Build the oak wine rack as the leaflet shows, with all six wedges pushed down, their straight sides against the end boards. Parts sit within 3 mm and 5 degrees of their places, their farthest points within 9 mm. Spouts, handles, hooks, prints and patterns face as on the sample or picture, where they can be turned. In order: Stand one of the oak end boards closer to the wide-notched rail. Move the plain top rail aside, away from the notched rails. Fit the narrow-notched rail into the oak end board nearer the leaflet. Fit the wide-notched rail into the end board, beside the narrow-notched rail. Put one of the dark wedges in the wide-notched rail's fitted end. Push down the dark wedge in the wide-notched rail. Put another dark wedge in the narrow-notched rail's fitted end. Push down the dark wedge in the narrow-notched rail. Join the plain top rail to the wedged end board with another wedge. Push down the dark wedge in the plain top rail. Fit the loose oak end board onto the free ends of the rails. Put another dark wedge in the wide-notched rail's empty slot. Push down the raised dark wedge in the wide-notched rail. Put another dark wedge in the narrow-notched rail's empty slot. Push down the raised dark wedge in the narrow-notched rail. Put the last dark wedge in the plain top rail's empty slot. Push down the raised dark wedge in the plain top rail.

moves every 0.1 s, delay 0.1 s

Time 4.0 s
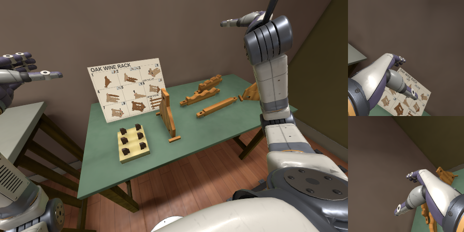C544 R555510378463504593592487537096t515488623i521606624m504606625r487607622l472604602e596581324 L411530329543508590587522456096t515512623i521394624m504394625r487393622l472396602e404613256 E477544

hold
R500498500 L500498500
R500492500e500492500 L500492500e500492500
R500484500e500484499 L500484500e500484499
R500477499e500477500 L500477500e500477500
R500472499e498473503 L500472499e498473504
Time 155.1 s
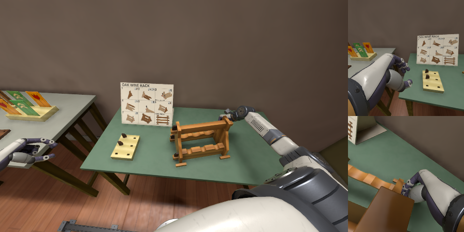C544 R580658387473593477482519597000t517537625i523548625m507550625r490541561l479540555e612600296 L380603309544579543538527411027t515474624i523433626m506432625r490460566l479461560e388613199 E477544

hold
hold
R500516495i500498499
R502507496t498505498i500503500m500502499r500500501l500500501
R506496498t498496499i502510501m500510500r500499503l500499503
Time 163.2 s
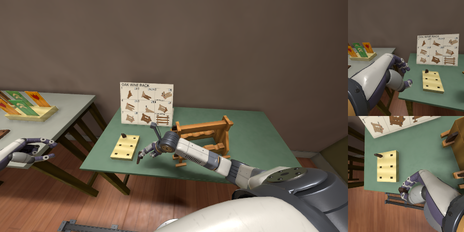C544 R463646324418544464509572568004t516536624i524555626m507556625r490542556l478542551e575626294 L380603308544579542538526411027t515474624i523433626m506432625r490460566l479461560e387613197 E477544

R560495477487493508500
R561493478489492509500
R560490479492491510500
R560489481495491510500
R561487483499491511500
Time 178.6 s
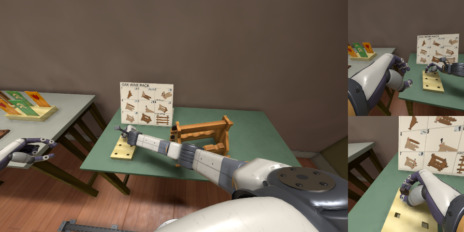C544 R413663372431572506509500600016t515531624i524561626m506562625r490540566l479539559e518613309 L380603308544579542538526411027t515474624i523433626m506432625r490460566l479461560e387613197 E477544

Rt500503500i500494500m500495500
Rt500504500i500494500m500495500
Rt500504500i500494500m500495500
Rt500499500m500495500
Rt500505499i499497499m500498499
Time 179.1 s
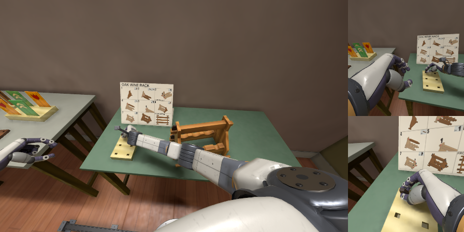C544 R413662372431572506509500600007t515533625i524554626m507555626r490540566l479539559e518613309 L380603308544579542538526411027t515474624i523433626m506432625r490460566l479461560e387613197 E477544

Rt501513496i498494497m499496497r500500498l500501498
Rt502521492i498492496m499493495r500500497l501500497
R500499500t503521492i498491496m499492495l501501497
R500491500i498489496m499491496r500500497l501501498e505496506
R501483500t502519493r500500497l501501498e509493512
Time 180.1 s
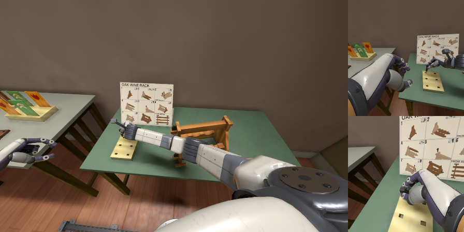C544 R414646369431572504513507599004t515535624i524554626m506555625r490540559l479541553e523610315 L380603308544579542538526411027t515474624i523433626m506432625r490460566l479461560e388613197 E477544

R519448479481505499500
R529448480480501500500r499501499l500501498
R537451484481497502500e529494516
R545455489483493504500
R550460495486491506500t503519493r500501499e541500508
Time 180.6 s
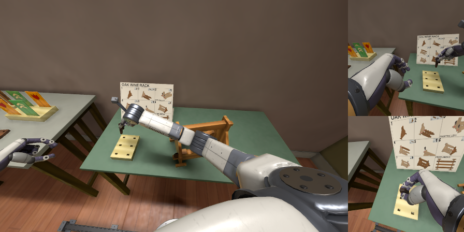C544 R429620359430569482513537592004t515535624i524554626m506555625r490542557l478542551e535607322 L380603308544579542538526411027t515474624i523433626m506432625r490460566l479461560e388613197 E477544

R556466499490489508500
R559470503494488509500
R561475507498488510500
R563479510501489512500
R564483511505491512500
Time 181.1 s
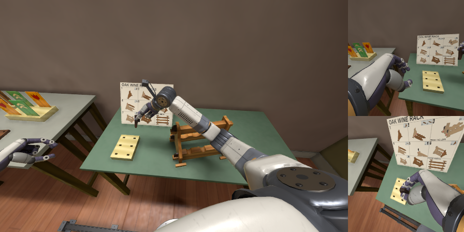C544 R459606360426555463489545589004t515535624i524554626m506555625r490542556l478542551e562609321 L380603308544579542538526411027t515474624i523433626m506432625r490460566l479461560e388613197 E477544

R564485512508492512500
R564488512510494511500
R564491512511496511500
R564493511512498509500
R564494510514499508500
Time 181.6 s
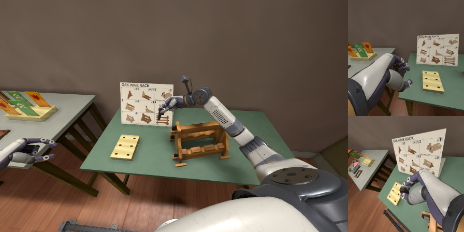C544 R491600366419547464474525593004t515535624i524554626m506555625r490542556l478542551e590609309 L380603308544579543538526411027t515474624i523433626m506432625r490460566l479461560e388613197 E477544

R565495509514500507500
R565496507514501506500
R565497506514503504500e528501462
R564497504515504502500
R564498502515504501500
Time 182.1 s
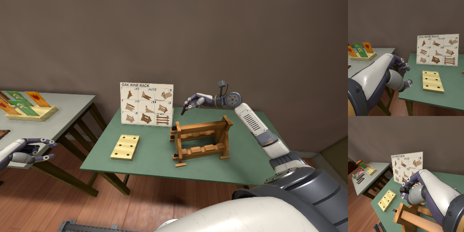C544 R523597371414547479476498597004t515535624i524554626m506555625r490542556l478542551e608607290 L380603308544579543538526411027t515474624i523433626m506432625r490460566l479461560e387613197 E477544

R565499500514504499500
R565499498513505498500
R565499496512505496500
R564500493512505494500
R564501491511505493500
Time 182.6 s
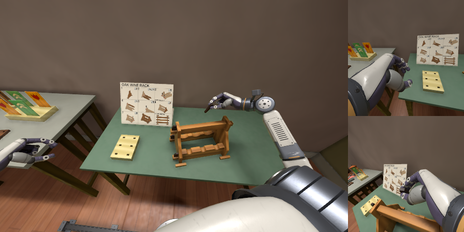C544 R556596370416554499483476596004t515535624i524554626m506555625r490542556l478542551e612610274 L380603308544579543538526411027t515474624i523433626m506432625r490460566l479461560e387613197 E477544

R562501489509505491500
R559502488508504490500
R550502488506502489500
R539504489504501491500
R524508492502501493500
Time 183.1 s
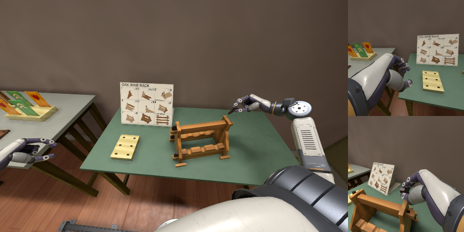C544 R584597365426566512484466593004t515535624i524554626m506555625r490542556l478542551e614610265 L380603308544579543538526411027t515474624i523433626m506432625r490460566l479461560e387613197 E477544

R512514494501501496500
R501517497
R495516498500500499500
R495510499
hold
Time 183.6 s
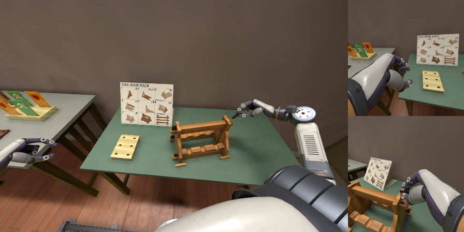C544 R586604363429569513483465592004t515535624i524554626m506555625r490542556l478542551e612612262 L380603308544579542538526411027t515474624i523433626m506432625r490460566l479461560e387613197 E477544

hold
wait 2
R497507502499502502500
R494514503499504504500
R494518503499505504500
R496516501
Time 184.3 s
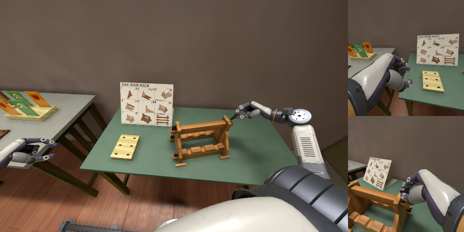C544 R584608364427567515488466593004t515535624i524554626m506555625r490542556l478542551e609615260 L380603308544579542538526411027t515474624i523433626m506432625r490460566l479461560e387613197 E477544

R498512500
R499508499500501500500
R501504498
R501501496499500500500
R501500498496500499500
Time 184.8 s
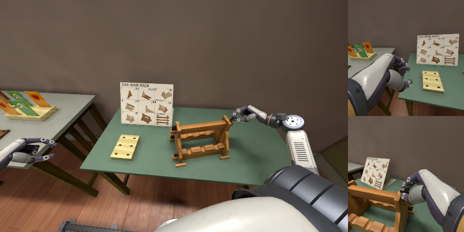C544 R584612364427566516490466594004t515535624i524554626m506555625r490542556l478542551e608617258 L380603308544579542538526411027t515474624i523433626m506432625r490460566l479461560e387613197 E477544

R500499501492500499500
R499499505488500498500
R498499508485500496500
R497500510484500495500
R497502509484500495500
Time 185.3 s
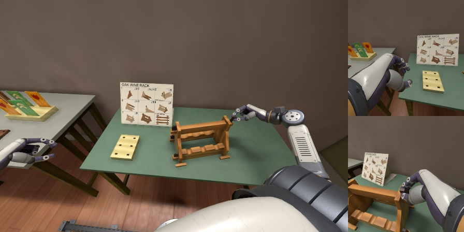C544 R583612365429571504489484598004t515535624i524554626m507555625r490542556l478542551e615608264 L380603308544579542538526411027t515474624i523433626m506432625r490460566l479461560e387613197 E477544

R497506508488500495500
R498508506492500496500e510485509
R499508503496500497500
R499507501
hold
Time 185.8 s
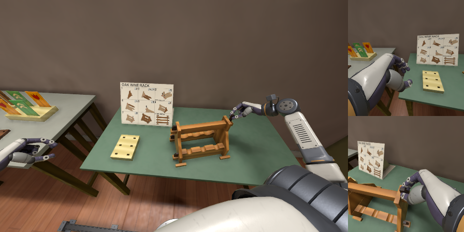C544 R583613368434575493489499599004t516535624i524554626m507555625r490542556l478542551e620602269 L380603308544579543538526411027t515474624i523433626m506432625r490460566l479461560e388613198 E477544

hold
hold
R500504500t501510497i498494498m499495498
R500502500t499500500i500499500m500499500
R500501500t500498500i500502500m500502500
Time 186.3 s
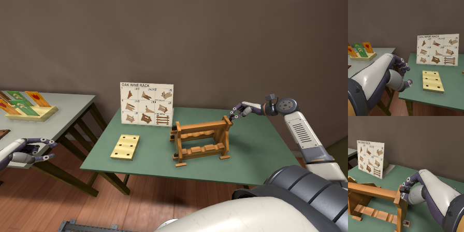C544 R582613368434575493489500599005t516535624i524554626m506555625r490542556l478542551e620601269 L380603308544579543538526411027t515474624i523433626m506432625r490460566l479461560e388613198 E477544

R500500500t500496500i500505500m500504500
R499496500499501497500t500494500i500507499m500509500r500499502l500499501
R498492500499501493500t500494500i500509499r500497503l501498505
R498487500498501488500t500499500i500506500m500505500r500499506l500499504
R498486500498502486500m500501500r500499504l501498504
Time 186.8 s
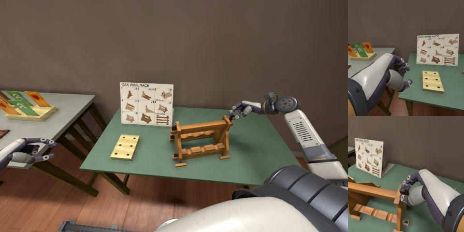C544 R582611368439579492490502599021t515528624i524563625m506564625r490540559l478540553e622598270 L380603308544579542538526411027t515474624i523433626m506432625r490460566l479461560e387613197 E477544

R498487500498502484500r500500503l500499504
R499490499497502484500r500500502l501499504
R499493499497502485500i500499500r500500502l500500503
R499495500497502485500t500505500i500494500m500495500r500500504
R498497500498502487500r500500503l500500501
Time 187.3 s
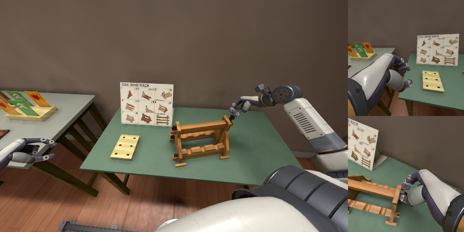C544 R582606367462592490495509600019t515530624i524564626m506564625r490540564l479539559e627587274 L380603308544579542538526411027t515474624i523433626m506432625r490460566l479461560e387613197 E477544

R498497500499501490500i500493500m500495500
Rt499504500i500493499m500495500
R500500499499500498500t499504500i500493499m500495500
R500502500t500504500i500494500m500495500
R500503500t500505500m500495500
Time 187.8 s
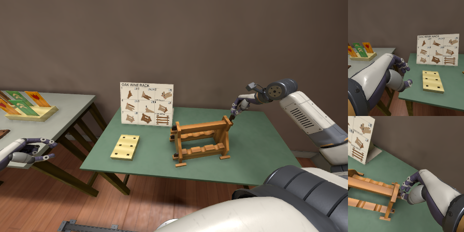C544 R582606367473596489498511599003t515537624i524553625m506555625r490540566l478539559e628583276 L380603308544579542538526411027t515474624i523433626m506432625r490460566l479461560e387613197 E477544

R500506500t500505500m500496500
R499509499t500505500
R499511500t500503499i499496499m500498499
R499514501t501509497i498494498m499496498r500500498l500500498
R499516500r500500497l501500497
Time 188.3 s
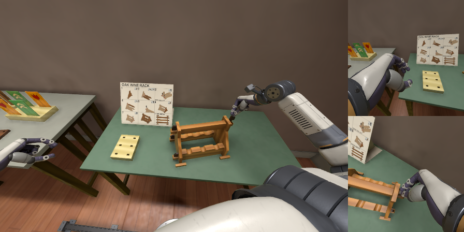C544 R582607368473596490498510599000t516539625i524550626m507552625r490540566l478539559e628584277 L380603308544579543538527411027t515474624i523433626m506432625r490460566l479461560e388613198 E477544

R499518499t500507497
R500519499i499497499m500497498r500500497l501501498
R499519500l500501498
R499519499
R499518498r500501499
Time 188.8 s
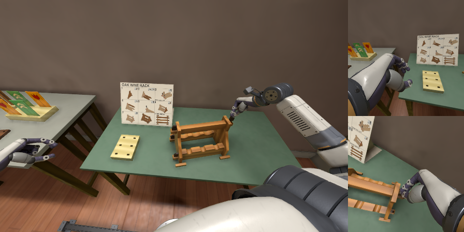C544 R582610368473596490498510600000t515540624i523548625m506553625r490540562l479540555e628585276 L380603308544579543538527411027t515474624i523433626m506432625r490460566l479461560e388613198 E477544

hold
hold
hold
R499518497
R499522497e500503493
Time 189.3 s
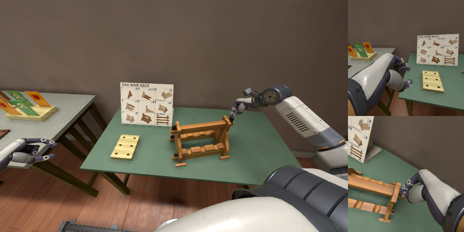C544 R582612368473596490498510600000t515541623i523549625m506553625r490541561l479540555e628586276 L380603308544579543538527411027t515474624i523433626m506432625r490460566l479461560e388613198 E477544

R499524497
R500525497
R500524497
R500525497
hold
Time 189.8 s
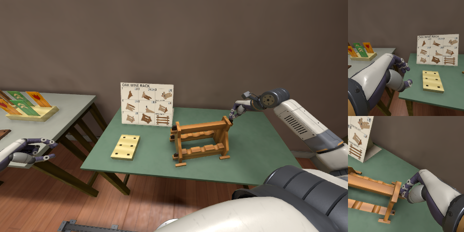C544 R582614369473596491498508600000t515541623i523549625m506553625r490541561l479540555e628586276 L380603309544579543538527411027t515474624i523433626m506432625r490460566l479461560e388613199 E477544

R500525498
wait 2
R501517498t500504499i500498499m500497499
R502509499t500497500i501506500m500504500r500500502l500500502
R504498501t499488501i501513501m500511500r500499503l500498503
R509487501t499493501i500510500m500506500
